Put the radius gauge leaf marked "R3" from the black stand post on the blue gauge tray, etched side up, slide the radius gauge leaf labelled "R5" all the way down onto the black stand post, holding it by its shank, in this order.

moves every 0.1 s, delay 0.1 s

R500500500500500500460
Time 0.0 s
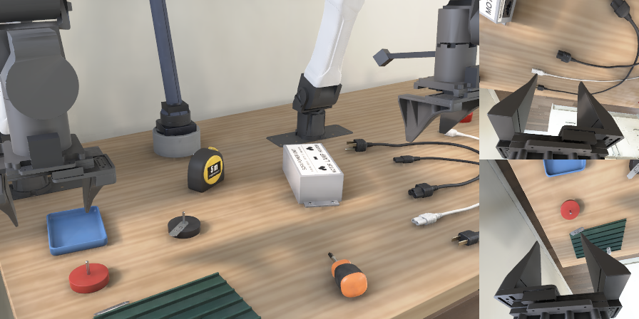C523 R444575380500600502590499545075 L576575446499600500589501545075

R506501504499505500460
R516503510498514499460
R526508518497522499474
R536513528498528499500
R542514533497532499500
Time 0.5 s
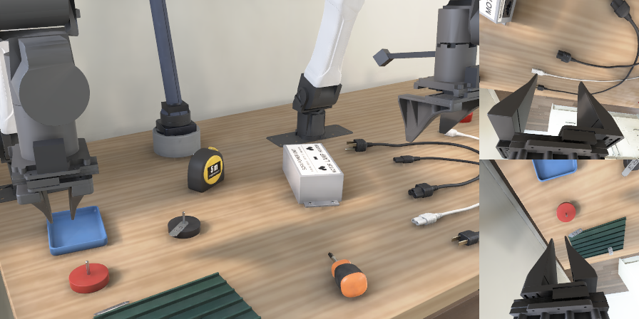C523 R447577383500600503593499536021 L576575446499600500589501545075

R544514534497535499500
R545515534498538499500
R546515535498539499500
R547516535499539499500
R549516535499539499500
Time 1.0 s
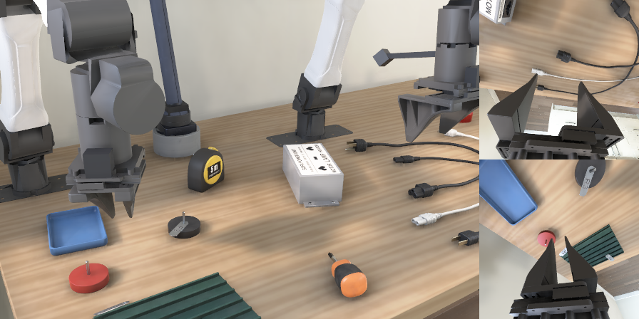C523 R461584398498600505600502503021 L576575446499600500589501545075

R546521533499537500500
R541529530500533501500
R530532524500525501500
R517533515501516501500
R508528508501509501500
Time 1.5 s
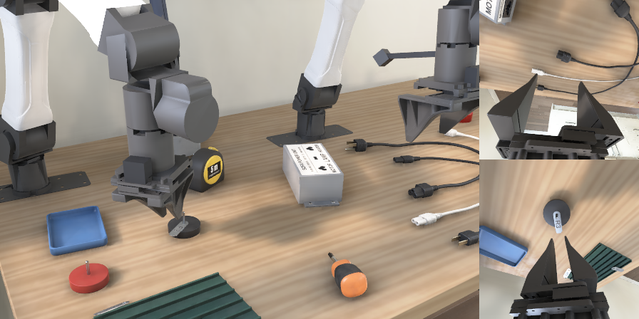C523 R474593411497600506596505471021 L576575446499600500589501545075

R503521504502505501500
R502512501
R501505499500502500500
R501503499
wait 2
R498506497500502500500
R496509495500503500500
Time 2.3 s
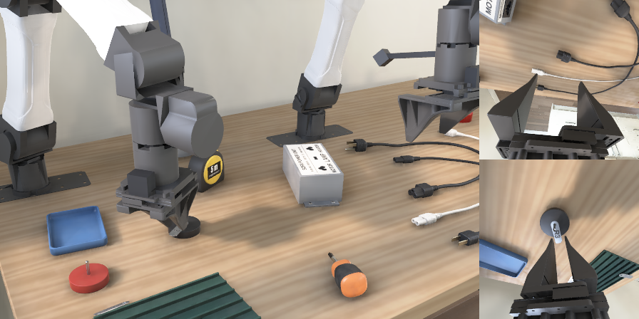C523 R474597412496600506594506467021 L576575446499600500589501545075

R495514496501503501500
R493517498503503502500
R494516500503502503500
hold
hold
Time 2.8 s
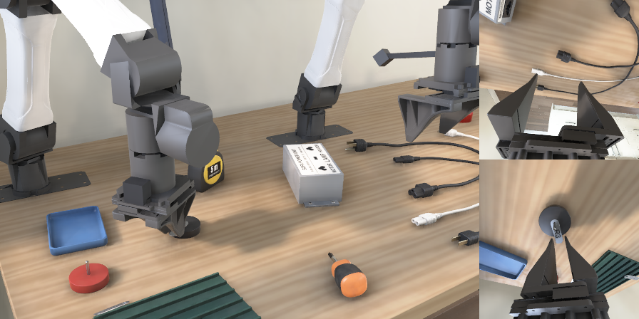C523 R473600411495600507593507465021 L576575446499600500589501545075

hold
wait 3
R498506501501501501497
hold
R498506501501501501497
hold
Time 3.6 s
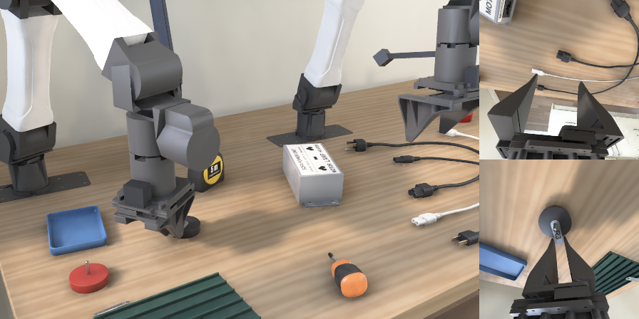C523 R473600411495600507593507465015 L576575446499600500589501545075

R498506502501501501497
hold
R498506502501501501497
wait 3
R498491501
R498478501500501500500
R498468501
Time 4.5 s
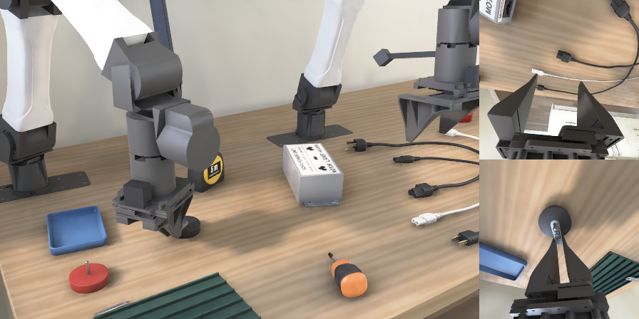C523 R473600411495600508593507465013 L576575446499600500589501545075

R496462500499500499500
R480465501498501499500
R460473503497503501500
R441484503497505501500
R426494505497506502500
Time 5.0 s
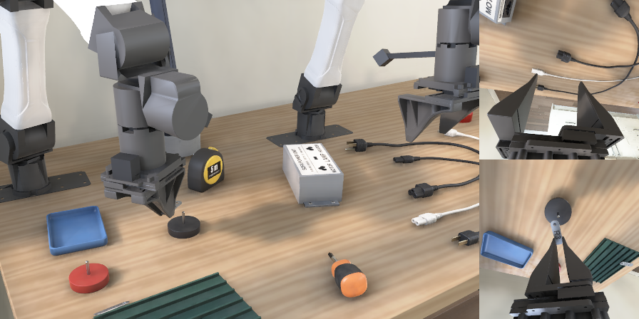C523 R471592410497600506593505463013 L576575446499600500589501545075

R422500506497507502500
R424502505496506501500
R433506502495506500500
R444512500495506499500
R460521500497504500500
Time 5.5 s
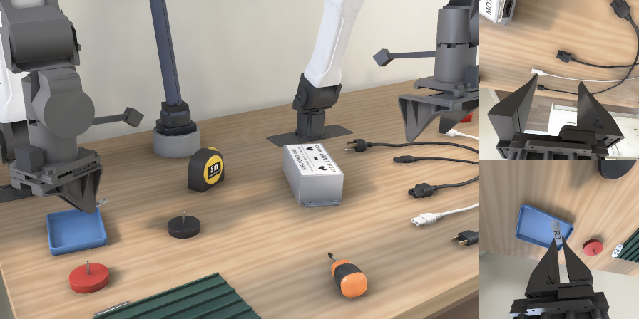C523 R441591412496600504586505449013 L576575446499600500589501545075

R476526501500501501500
R489522501501499501500
R496515500
R498509499
R498506500500499500500
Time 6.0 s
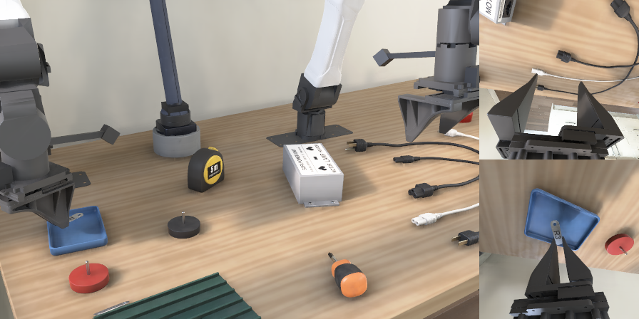C523 R433597414495600505584507446013 L576575446499600500589501545075

hold
hold
R501509501501500501500
R504515501500501501500
R504519503501501502500
R504520504
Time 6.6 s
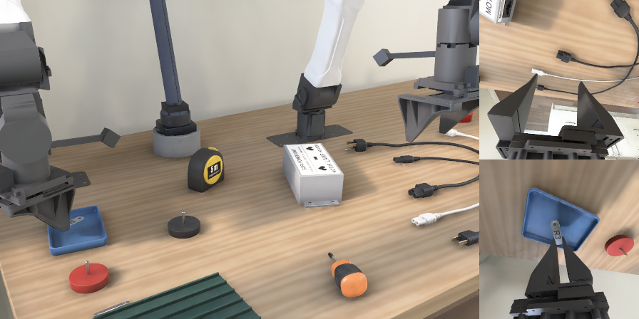C523 R434599413495600504584506447013 L576575446499600500589501545075

R502515503501501502500
R501509502500501502500
hold
hold
R500508502500501502509
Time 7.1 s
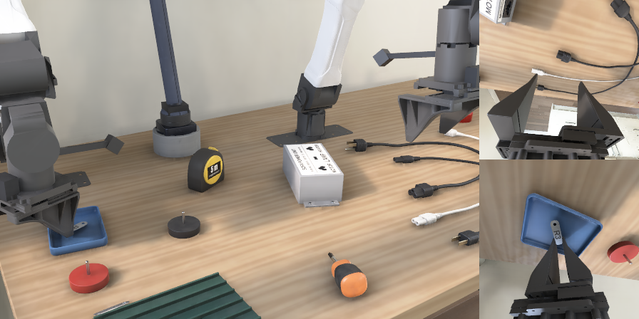C523 R434601414494600505584508447012 L576575446499600500589501545075

hold
hold
R501508500500501501500
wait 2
R502487500
R505468496498502499500
R516461475494505493500
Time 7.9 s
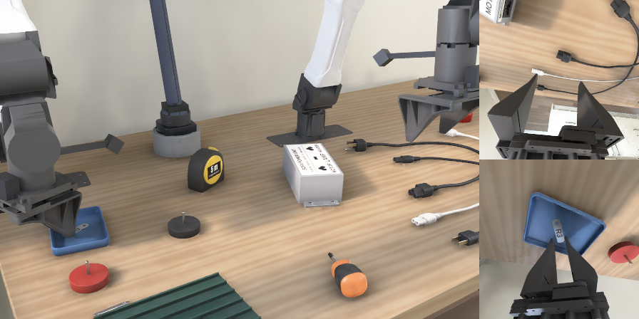C523 R434601415494600506584508447021 L576575446499600500589501545075

R529461449488508486500
R538471432485510480500
R541484427485511478500
R542493426485511477500
R544495425485511477500
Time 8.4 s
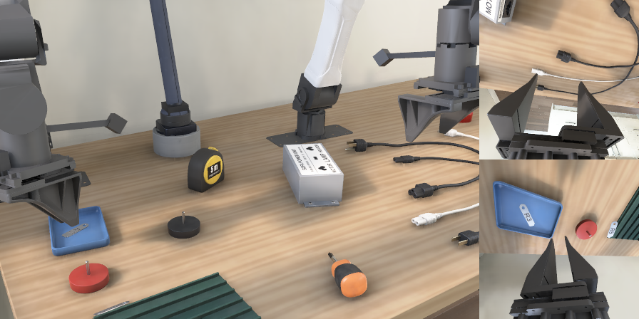C523 R441590402504600495581494442021 L576575446499600500589501545075

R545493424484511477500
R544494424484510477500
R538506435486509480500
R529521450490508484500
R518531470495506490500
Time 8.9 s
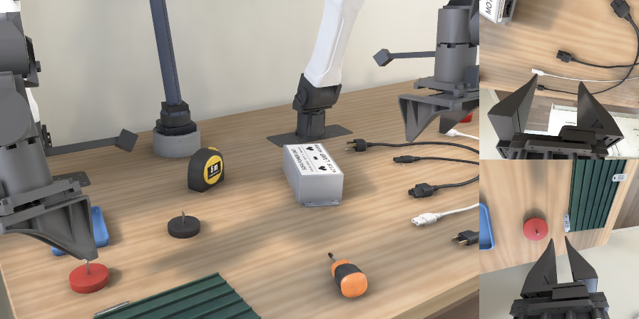C523 R455590377527594478568465436021 L576575446499600500589501545075

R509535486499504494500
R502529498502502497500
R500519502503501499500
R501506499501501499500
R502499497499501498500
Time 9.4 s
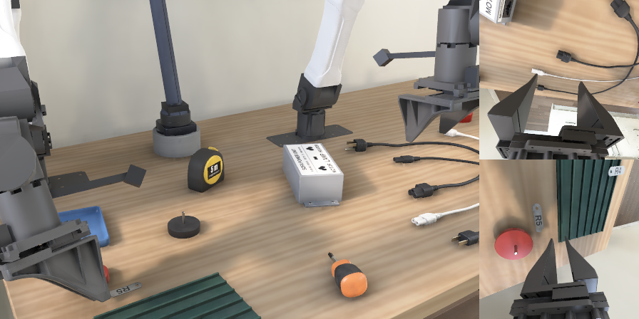C523 R459600372532592475564460434021 L576575446499600500589501545075

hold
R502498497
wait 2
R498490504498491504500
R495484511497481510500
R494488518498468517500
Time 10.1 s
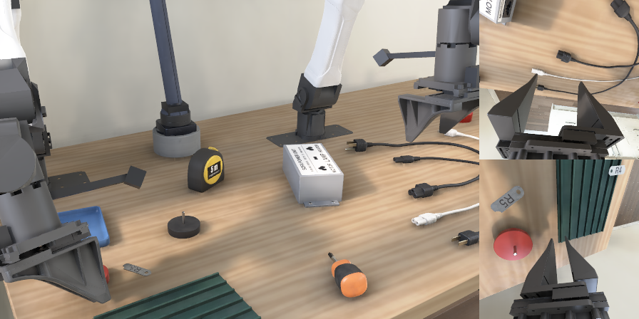C523 R459600371532591475564460435021 L576575446499600500589501545075

R495493521498458521500
R498498525498450523500
R497505528500446524500
R494508529502444524500
R493506528502442523500
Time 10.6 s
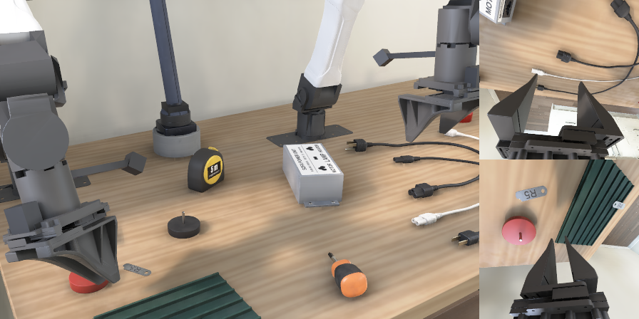C523 R461596376524595481591471470021 L576575446499600500589501545075

R493502525502442521500
R494499523503441519500
R495499522505440518500
R496499521506440517500
R497499520507440515500
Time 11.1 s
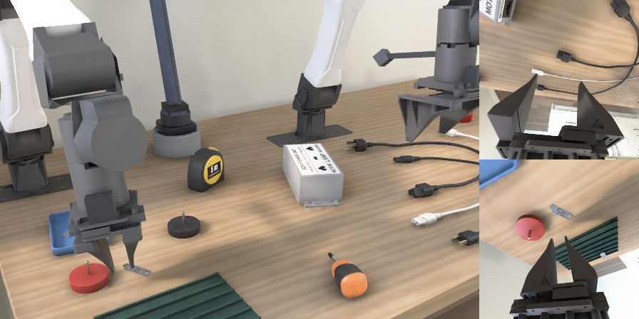C523 R462596384511599492594492532021 L576575446499600500589501545075

R498499519508441514500
R499502515508445511500
R501507511507452509500
R499516508506466507500
R496524506
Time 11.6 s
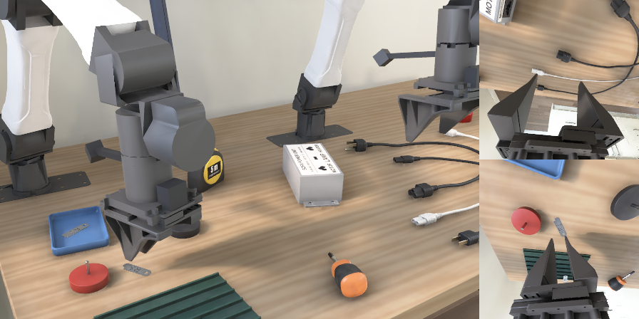C523 R464596391500600502557499582021 L576575446499600500589501545075

R495522504503489504500
R494517503
R496509502
R499503499501499501500
hold
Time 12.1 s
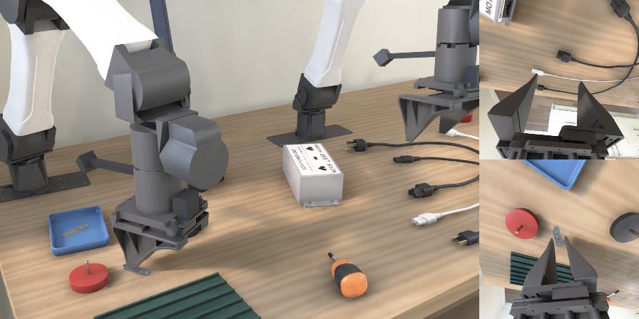C523 R463600393496600506543497590021 L576575446499600500589501545075

hold
R500502499500499501500
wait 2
R500505497499497500500
R499509496498495500500
R497514498500495502500
R495519500502496504500
R494518502
hold
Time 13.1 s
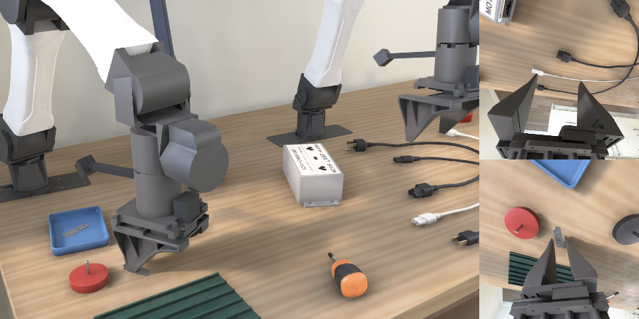C523 R463601392495600505540497591021 L576575446499600500589501545075

hold
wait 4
R496512502502498503495
hold
R495512501501498503495
hold
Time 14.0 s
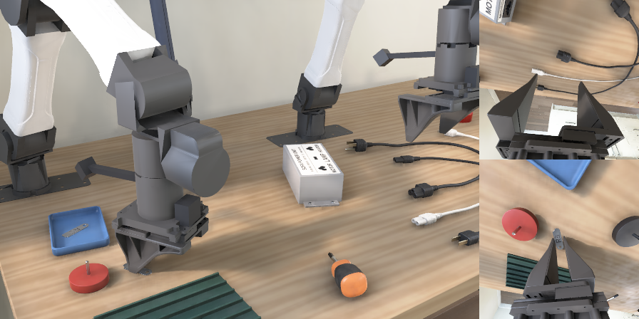C523 R463602393495600506540496592013 L576575446499600500589501545075

R495512500501499503496
hold
R496512501501499503496
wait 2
R496492501500499502500
R497473503500500501500
R502458513500502500500
R510448524499505499500
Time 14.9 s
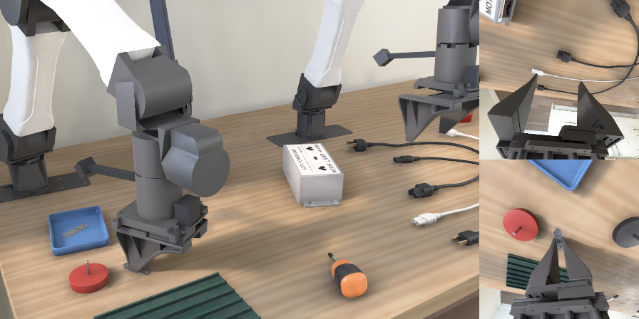C523 R463602393494600507540496592012 L576575446499600500589501545075

R519452542498506498500
R524466559499506499500
R526481568500504500500
R525494567500503500500
R516509553501503502500
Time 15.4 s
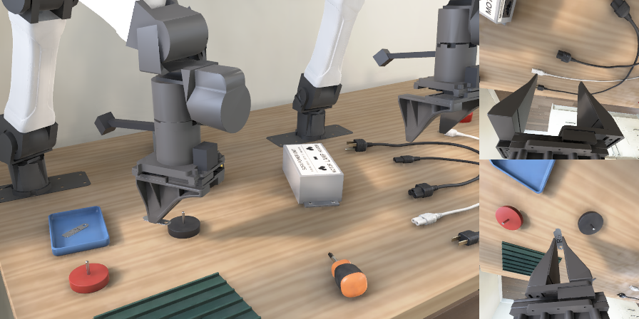C523 R468589403496600504540497591012 L576575446499600500589501545075

R509517536502503502500
R504516518501503502500
R501511506501503501500
R501506501500502500500
R500503500500501500500
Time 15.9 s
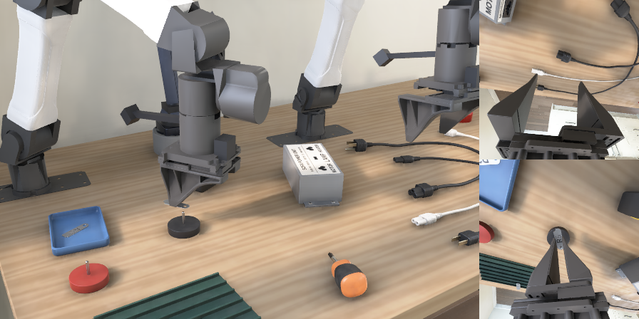C523 R473592420493600506540497592012 L576575446499600500589501545075

R499502500
R499502500
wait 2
R498504499504501499500
R496506499508501498500
R496507498
R496507498506501500500
R497507500
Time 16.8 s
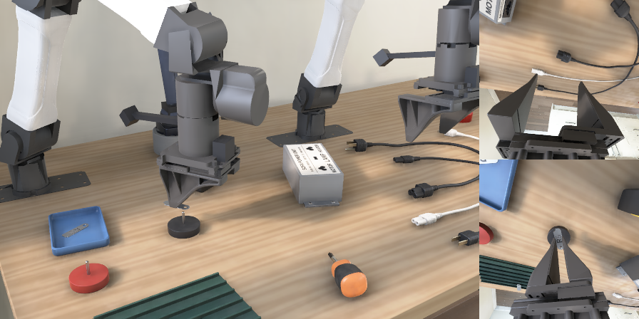C523 R473592419494599509541494591012 L576575446499600500589501545075

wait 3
R499504501
R499503501501499500500
hold
hold
R500504503501503502500
R500506504501507503500
hold
